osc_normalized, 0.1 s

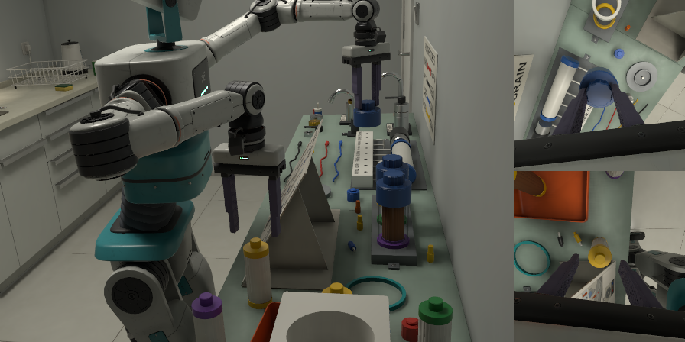R 278 -308 972, 0 0 -100, -96 28 0, 76. L 560 301 1068, 0 0 -100, -88 -47 0, 47. Base. Camera 392 -1307 1444, -10 94 -33, 99 8 -7

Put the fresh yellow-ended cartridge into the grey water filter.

[-0.004, -0.003, -0.059, 0.000, 0.000, 0.000, -0.18, 0.000, 0.000, 0.000, 0.000, 0.000, 0.000, 0.47, 0.000, 0.000, 0.000]
